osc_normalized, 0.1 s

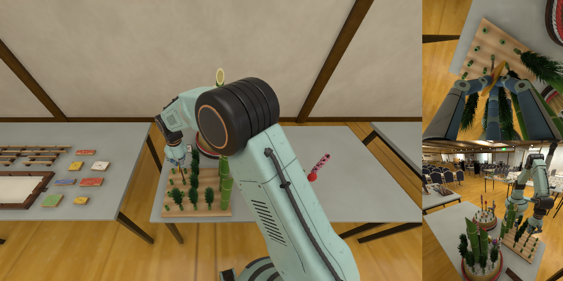R 484 275 209, -1 0 -100, -15 -99 0, 2, tips 0 -9 146, 7 6 145, -6 6 146. Base. Camera 49 197 817, 67 -11 -73, -16 -99 0

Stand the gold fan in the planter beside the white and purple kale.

[0.000, 0.000, 0.136, 0.000, 0.000, 0.000, 1.00, 0.000, 0.000, 0.000, 0.000, 0.000, 0.000, 0.000, 0.000, 0.000, 0.000, 0.000, 0.000]
